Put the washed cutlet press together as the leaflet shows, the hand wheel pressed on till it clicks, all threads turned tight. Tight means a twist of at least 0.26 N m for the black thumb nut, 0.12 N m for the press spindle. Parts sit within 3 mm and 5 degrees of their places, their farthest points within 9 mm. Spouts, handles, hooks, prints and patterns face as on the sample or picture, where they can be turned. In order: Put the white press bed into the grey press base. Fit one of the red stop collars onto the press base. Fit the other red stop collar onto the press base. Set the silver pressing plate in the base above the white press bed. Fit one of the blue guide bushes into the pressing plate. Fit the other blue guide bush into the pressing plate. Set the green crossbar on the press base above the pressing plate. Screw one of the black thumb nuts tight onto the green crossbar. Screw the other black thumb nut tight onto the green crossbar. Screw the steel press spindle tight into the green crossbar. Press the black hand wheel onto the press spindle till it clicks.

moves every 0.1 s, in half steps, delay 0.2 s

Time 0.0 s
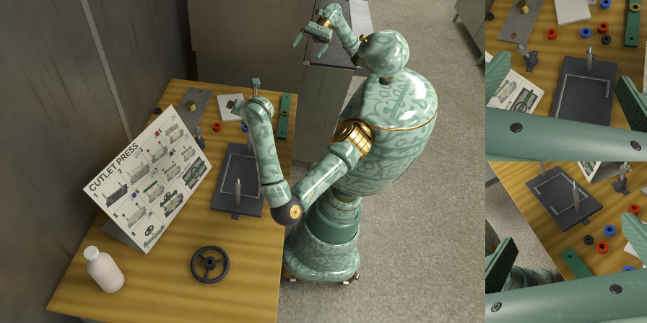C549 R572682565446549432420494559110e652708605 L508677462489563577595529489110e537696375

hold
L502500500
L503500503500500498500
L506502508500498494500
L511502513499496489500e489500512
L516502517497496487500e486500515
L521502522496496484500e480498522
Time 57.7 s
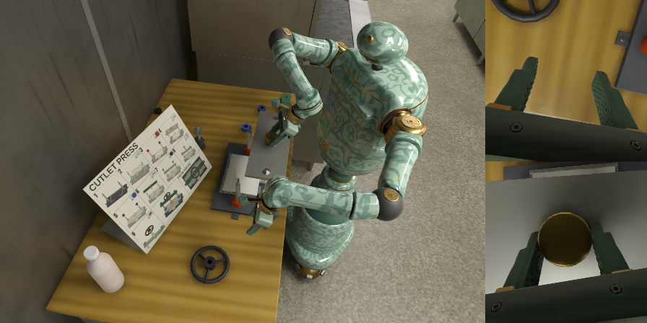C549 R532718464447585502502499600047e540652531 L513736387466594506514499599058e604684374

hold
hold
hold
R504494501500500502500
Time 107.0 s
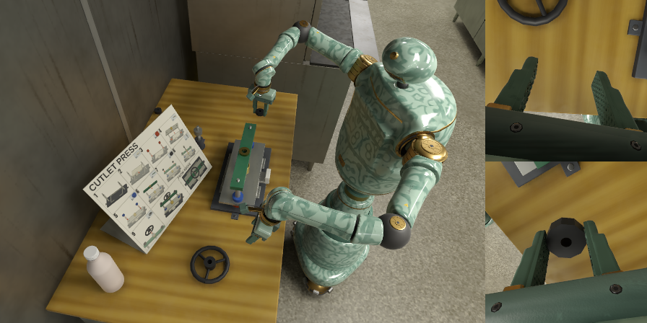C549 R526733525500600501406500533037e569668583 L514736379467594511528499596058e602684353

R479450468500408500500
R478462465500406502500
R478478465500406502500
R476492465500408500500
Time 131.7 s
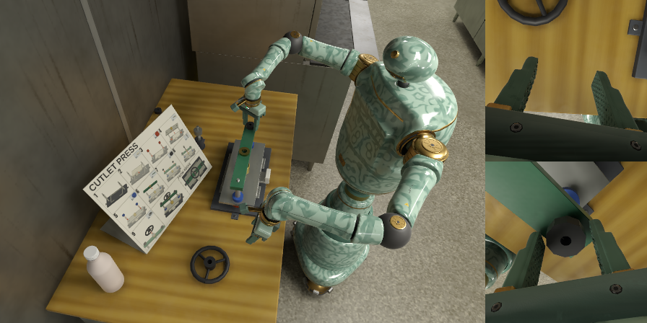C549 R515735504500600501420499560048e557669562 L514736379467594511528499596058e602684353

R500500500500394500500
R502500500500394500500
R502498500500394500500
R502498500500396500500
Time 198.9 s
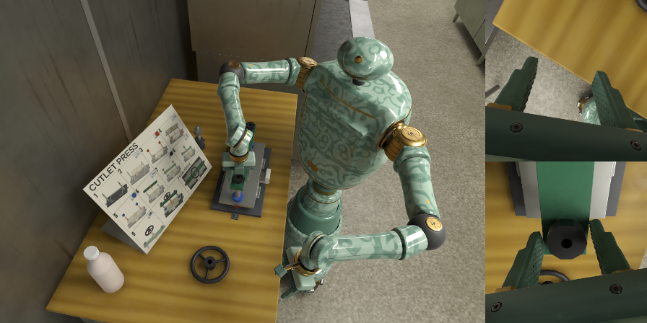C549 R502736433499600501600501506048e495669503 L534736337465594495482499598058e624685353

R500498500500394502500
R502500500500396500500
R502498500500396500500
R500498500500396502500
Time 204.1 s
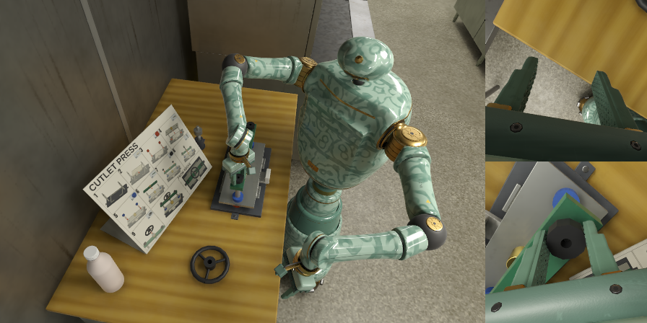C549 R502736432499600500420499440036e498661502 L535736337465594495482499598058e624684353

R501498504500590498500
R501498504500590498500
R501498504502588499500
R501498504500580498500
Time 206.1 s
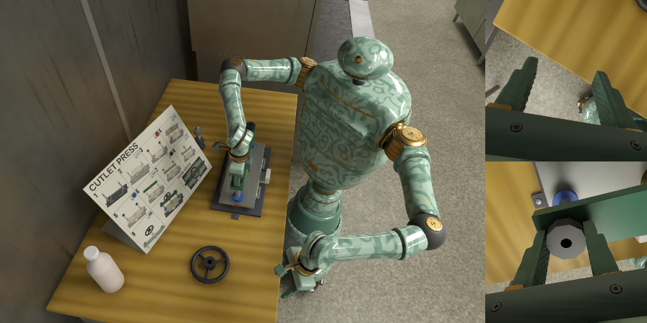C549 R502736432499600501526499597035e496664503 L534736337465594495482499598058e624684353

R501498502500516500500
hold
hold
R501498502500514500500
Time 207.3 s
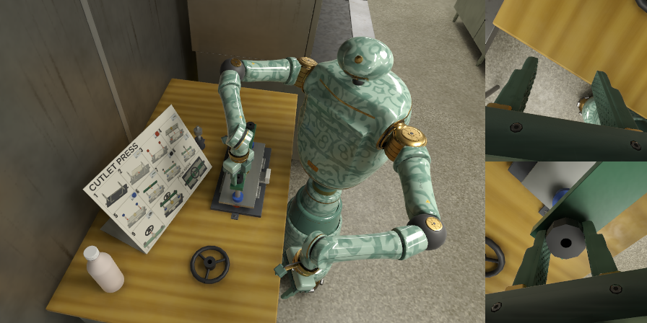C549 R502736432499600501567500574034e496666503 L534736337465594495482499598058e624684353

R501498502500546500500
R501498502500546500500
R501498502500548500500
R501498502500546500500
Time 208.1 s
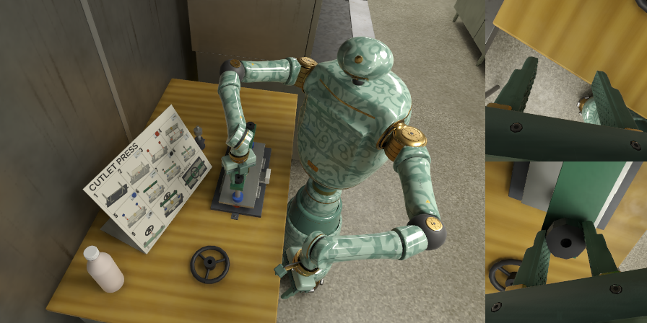C549 R502736432499600501591501540034e496667503 L534736337465594495482499598058e624684353

L480518515501476496511
L465530524503460495500
L455540530504448493508
L450548533504442491500
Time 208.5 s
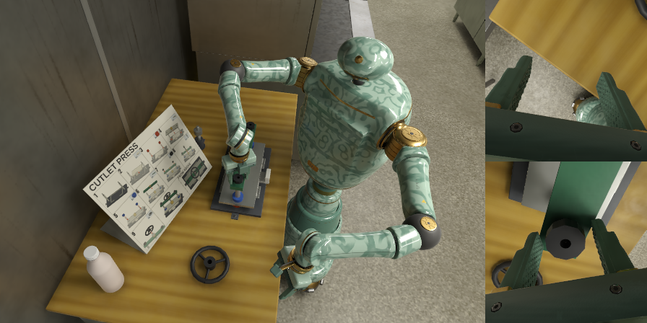C549 R502736433499600501593501537052e495667503 L531738339468594491470499596069e621685353

R500498500 L450546533504442491503
R500486500 L462534527503454495500
R502472500 L474522520501468496500
R504458501 L489510510500484498500
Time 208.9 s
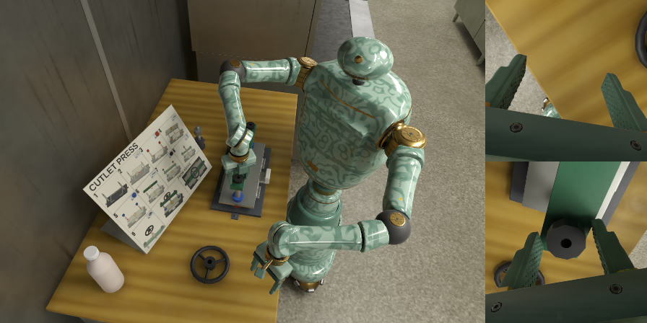C549 R502735433499600501593501536052e495667503 L521748345480597485434498576080e605689359

R502450500
R500454500
R500466500
R502482500 L500500500
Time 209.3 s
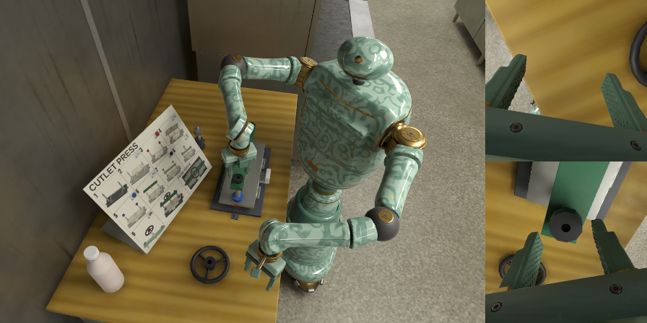C549 R502728433499600501593501536052e496663504 L519751347483597484427499568080e599690362

hold
hold
R500498502
B500500499
B502502490
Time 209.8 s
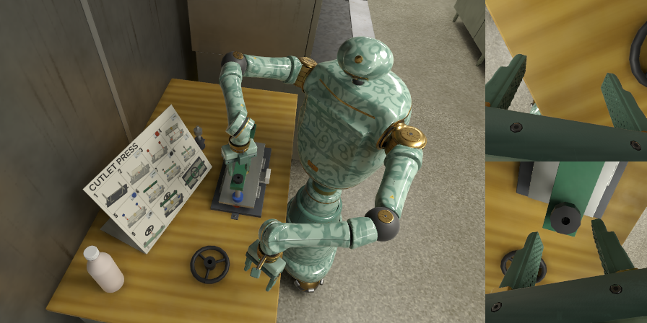C549 R502723433499600501593501536052e497660504 L519751347483597484427499568080e599690362

B504506474
B507510457
B510513444
B511514437
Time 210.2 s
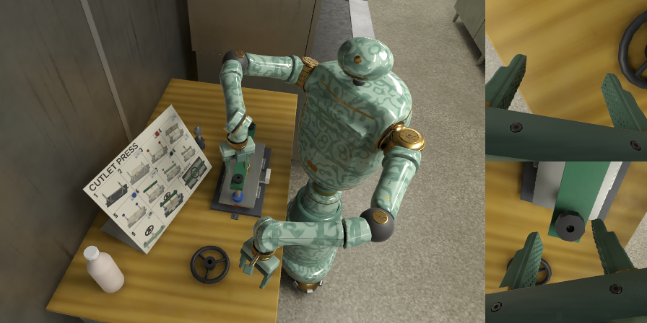C549 R500723435499600501595501532052e498660507 L514751349482597484429499571080e595690361

R500500500 B511514437
B510513441
B508510454
B505506470
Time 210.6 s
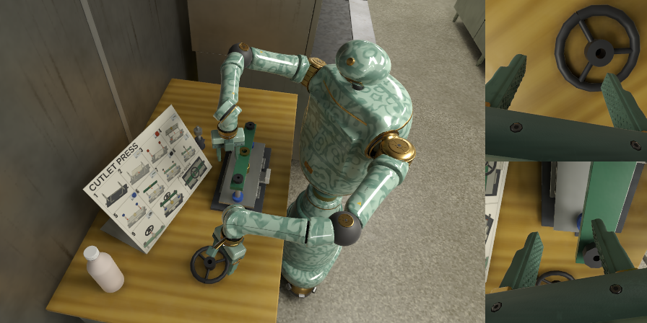C549 R492723450499600501599501513052e503660519 L488751362480597488445499583080e573690358

B502502487
hold
hold
hold
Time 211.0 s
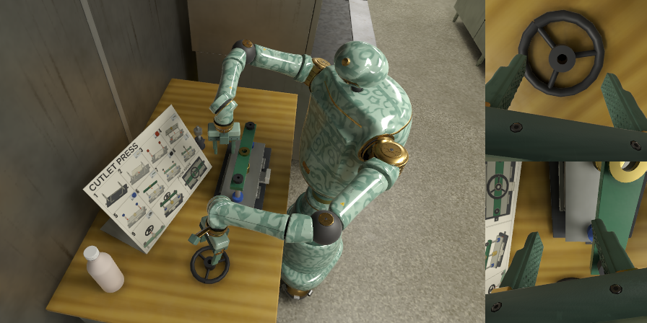C549 R489723456499600501600501506052e506660526 L479751369479597489451499587080e560690359

hold
hold
hold
R501500504500498500500
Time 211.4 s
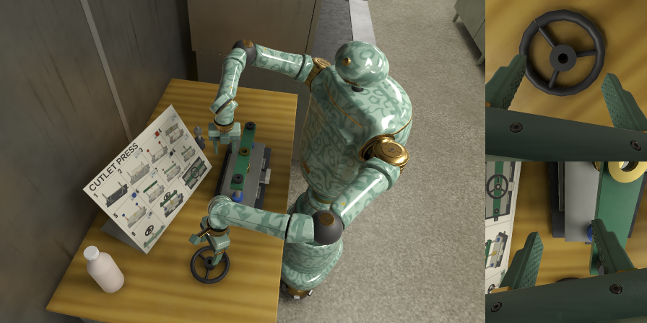C549 R489723456499600501600501506052e506660526 L479751369479597489451499587080e561690359

R502502517502488500500
R501506537504476501505
R498508564505462503500
R497512584505448503504
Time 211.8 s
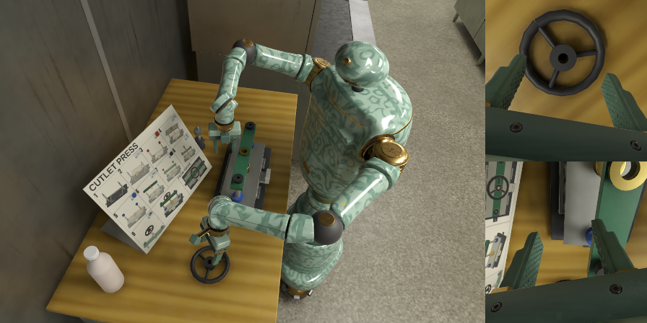C549 R489723457499600502600501509052e506660527 L479751369479597489451499587080e561690359

R494516596507438504500
R488518602509430506504
R479516600509428506500
R467518597508426508504
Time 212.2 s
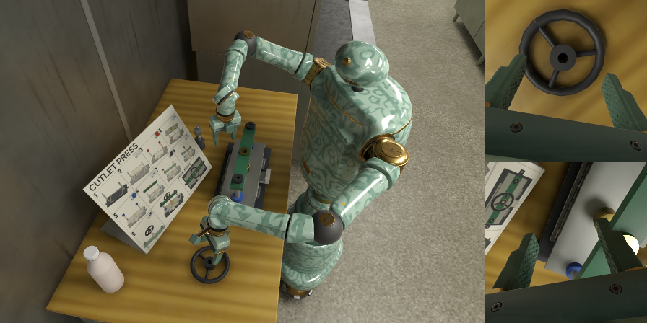C549 R488727476495600505587502550066e507659541 L479751369479597489451499587080e560690359

R454518590508426508500
R443518585508426510504
R431518575506428510500
R425518568506430510504e518512542
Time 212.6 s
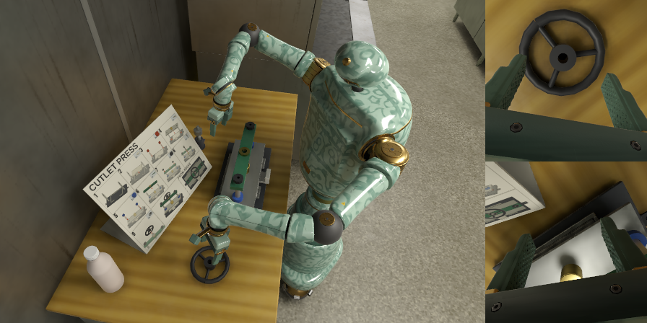C549 R480731496486599506548502588074e512660557 L479751369479597489451499587080e561690359

R423516559504434509500e513514530
R426512549501440511500e509516523
R443510537502454509500
R461506525502468507500
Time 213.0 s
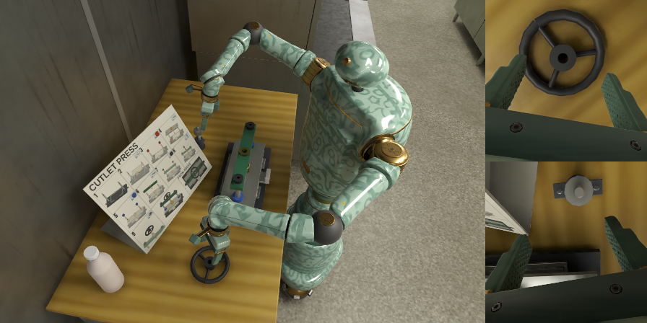C549 R466734509480598501504500600078e516663567 L479751369479597489451499587080e561690359

R480502513501484504500
hold
R500498500500500500500
hold
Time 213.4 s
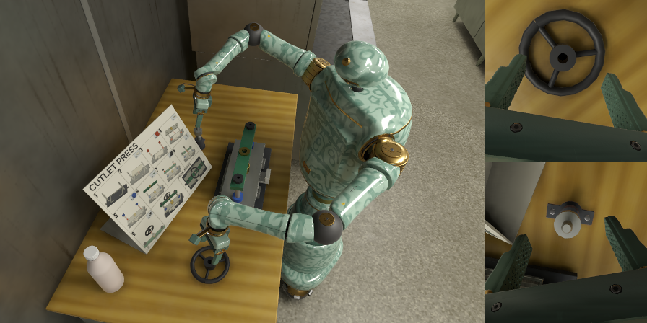C549 R456736515476597496479499598078e517665569 L479751369479597489451499587080e561690359

hold
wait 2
R502498499
R503498497
hold
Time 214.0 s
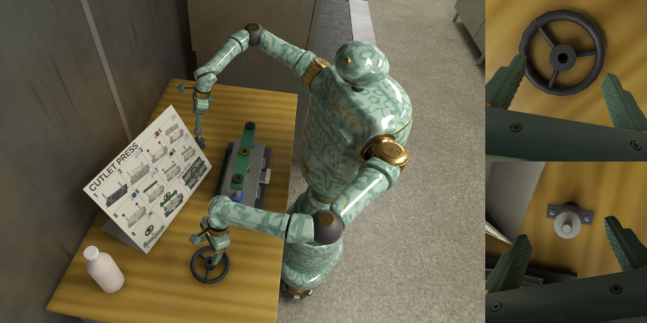C549 R456736515476597496479499598078e517665569 L479751369479597489451499587080e560690359

hold
hold
R502510500502504492495
R504522501503508482481
R504540501503512472500
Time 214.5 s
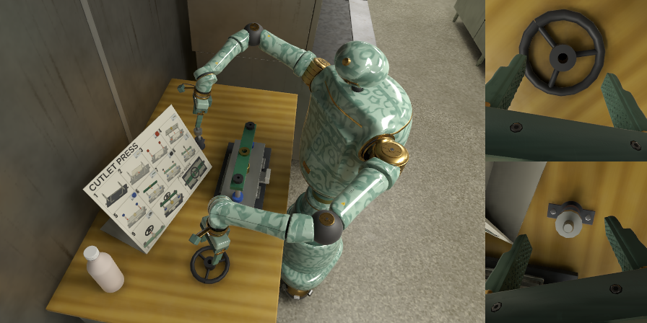C549 R456736514476597496479499598078e517665569 L479751369479597489451499587080e560690359

R504552501505514466500
R504560501504512474500
R502558499503506488500
R502546500
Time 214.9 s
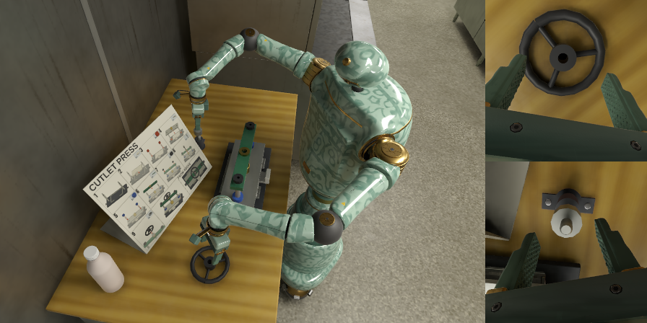C549 R457744515495600500487500599059e512668562 L479751369479597489451499587080e561690359

R502530500
R502516500
hold
hold
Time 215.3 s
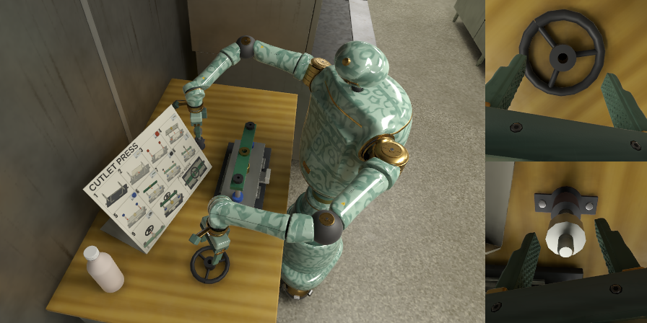C549 R457754515500600501489499599059e509673558 L479751369479597489451499587080e560690359

hold
hold
R500498500500500500460
R500500500500500500460
R502500500500500500460
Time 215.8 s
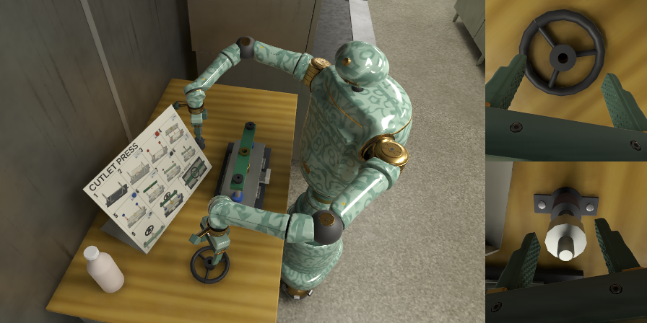C549 R457755515500600501489499599059e509674558 L479751369479597489451499587080e561690359

R502500500500500500490
R502496500500500500490
R500482500500500500490
R500464500
R502450500
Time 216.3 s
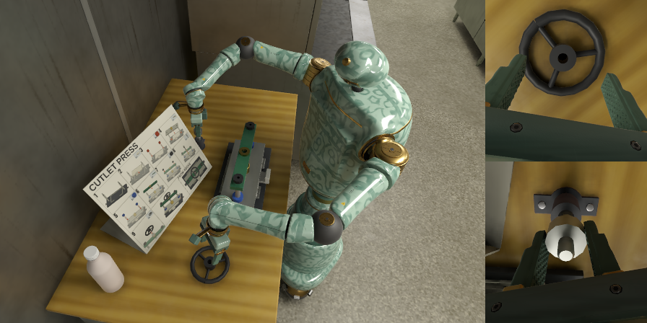C549 R457754515500600501489499599037e509674558 L479751369479597489451499587080e560690359

R502440499
R502440499
R502438500500496500500
R502430500500480500500
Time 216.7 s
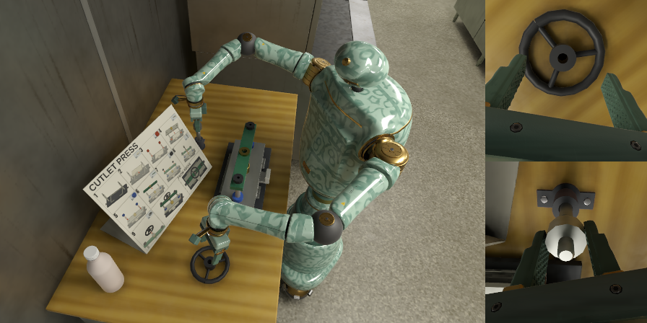C549 R457745515500600501489499599037e510669559 L479751369479597489451499587080e560690359

R500420500500458500500
R500428498500434500500
R502440499500416500500
R507448496500406500500
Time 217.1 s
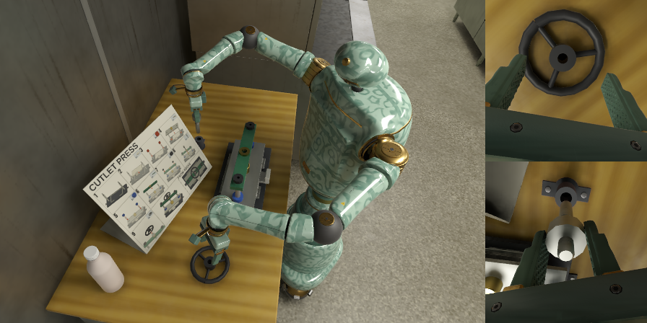C549 R457731515500600501474499597037e512662560 L479751369479597489451499587080e560690359

R513450491500404500500e510468494
R519456484500406500500e510470494
R527460476500404500500e509474496
R535466470500406500500e509478498
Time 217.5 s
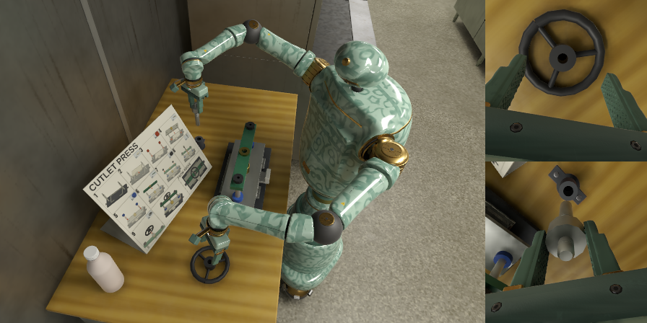C549 R458719514500600501421499561037e514656559 L479751369479597489451499587080e560690359

R542470465500406500500e511478499
R547474460500406500500e509480496
R553478456500406500500e508480494
R556482450500406500500
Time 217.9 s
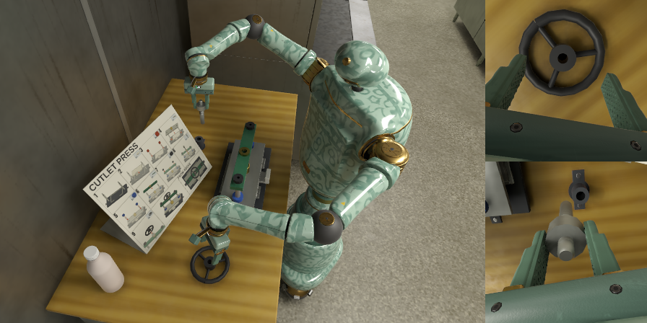C549 R465712508500600501400500495037e516651558 L479751369479597489451499587080e560690359

R558486449500408500500
R561488445500406500500
R562490444500406500500
R564494442500408498500
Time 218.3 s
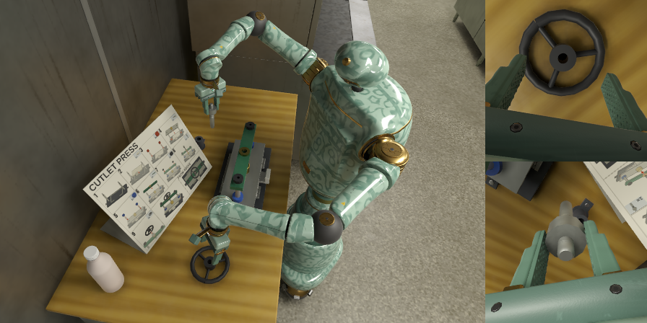C549 R477709497499600501427500432037e517647557 L479751369479597489451499587080e561690359

R566496443500408498500
R569496439500406500500
R569496441498406500500
R566498443500410498500
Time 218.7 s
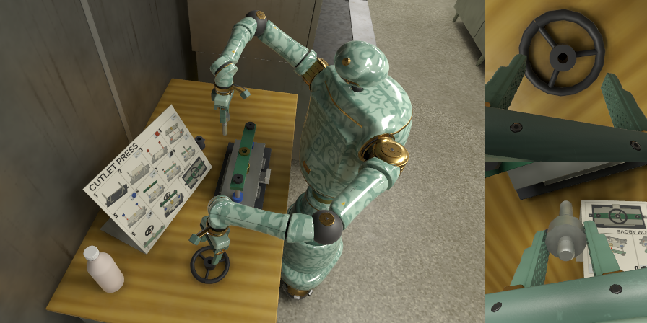C549 R488708487499600501479501402037e517645551 L479751369479597489451499587080e560690359

R563498446500416500500e497486456
R550498457500434500500e499488465
R535496470498452500500e500494475
R518498486498476500500
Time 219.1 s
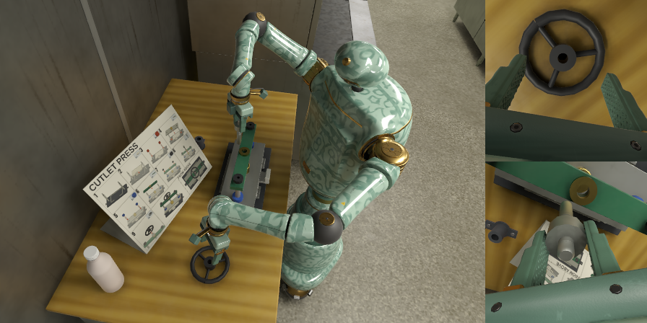C549 R504708473499600501552502414037e516642543 L479751369479597489451499587080e560690359

hold
R500496500500500500500
hold
hold
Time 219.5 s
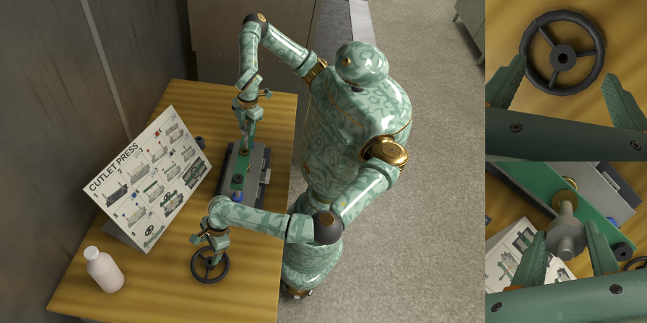C549 R509708469499600501570501428037e516642540 L479751369479597489451499587080e560690359

R500510500
R500520502
R500518502
R502510500
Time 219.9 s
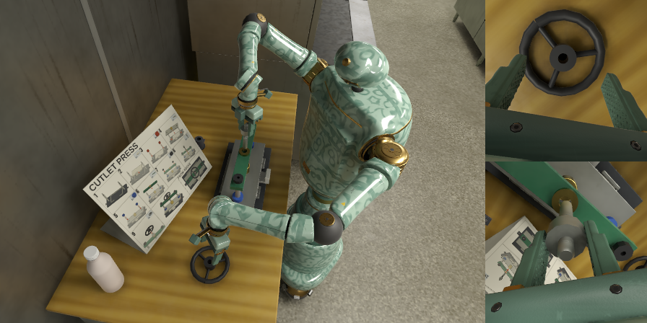C549 R508709468499600501569501428037e515642539 L479751369479597489451499587080e561690359

R502506500
R502508500
R502508500
R500506500
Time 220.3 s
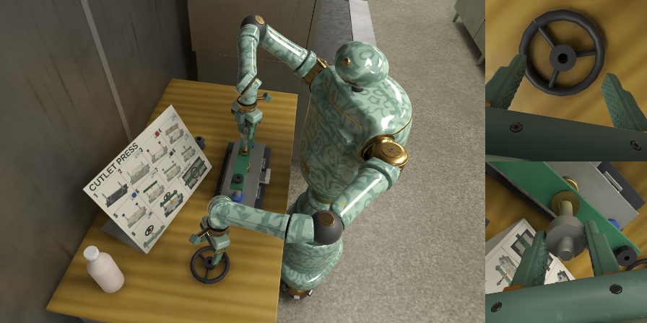C549 R508712468499600501569501428037e514644539 L479751369479597489451499587080e561690359

hold
R502500500
hold
hold
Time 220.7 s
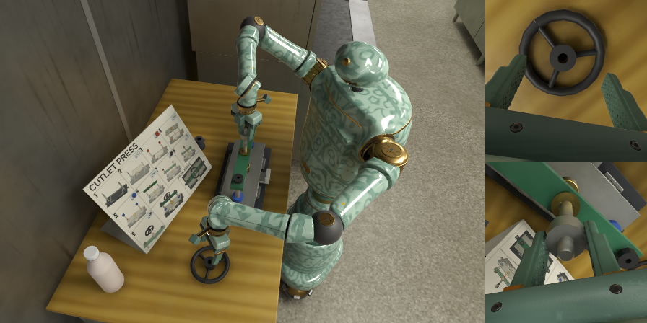C549 R508714468499600501569501428037e514644539 L479751369479597489451499587080e561690359

R502510500
R502524500
R502538500
R502544500
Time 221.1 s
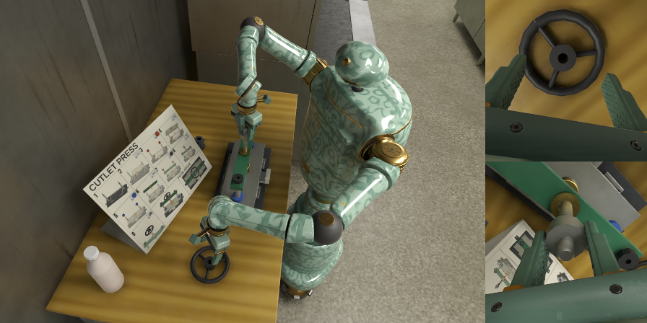C549 R508714468499600501569501428037e513645539 L479751369479597489451499587080e560690359

R502544500
R502540500
R502530500
R502522500500506500500
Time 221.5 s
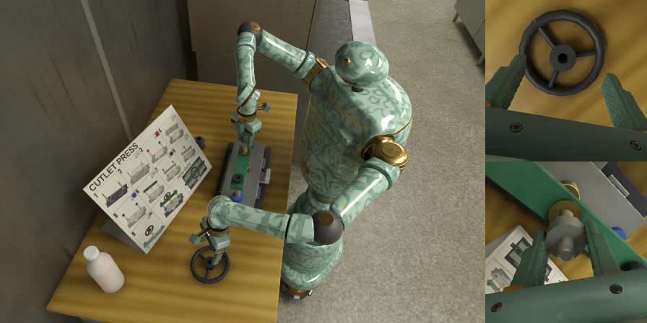C549 R508724469499600501569501428037e511649538 L479751369479597489451499587080e560690359

R502508500500534500500
R502502499500566500500
R502502499500590500500
R502502499500604500500
